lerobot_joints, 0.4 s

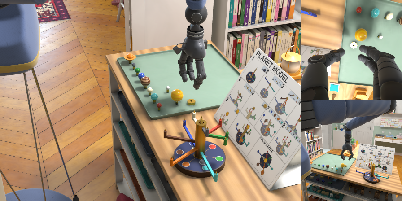R joints 102 27 -120 107 -63 3 64, 714 -103 117, -1 1 -100, -24 97 1, 40, tips 0 -32 176, 15 31 178, -15 31 178. Torso joints 774. Base. Camera 274 -1669 1047, 15 83 -53, 98 -18 -1
{"j1.pos": 101.8, "j2.pos": 27.3, "j3.pos": -120.1, "j4.pos": 106.9, "j5.pos": -63.2, "j6.pos": 3.4, "j7.pos": 63.9, "grip.pos": 26, "thumb_x.pos": 0.0, "thumb_y.pos": -31.6, "thumb_z.pos": 176.5, "index_x.pos": 15.2, "index_y.pos": 31.1, "index_z.pos": 178.4, "middle_x.pos": -15.2, "middle_y.pos": 30.6, "middle_z.pos": 177.7, "t1.pos": 773.6, "forward.pos": 0.0, "left.pos": 0.0, "turn_left.pos": 0.0}

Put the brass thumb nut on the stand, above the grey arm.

{"j1.pos": 98.6, "j2.pos": 25.5, "j3.pos": -121.2, "j4.pos": 104.8, "j5.pos": -61.0, "j6.pos": 0.6, "j7.pos": 57.2, "grip.pos": 27, "thumb_x.pos": 0.0, "thumb_y.pos": -32.5, "thumb_z.pos": 176.5, "index_x.pos": 15.2, "index_y.pos": 31.0, "index_z.pos": 178.4, "middle_x.pos": -15.2, "middle_y.pos": 30.7, "middle_z.pos": 177.7, "t1.pos": 773.5, "forward.pos": 0.0, "left.pos": 0.0, "turn_left.pos": 0.0}
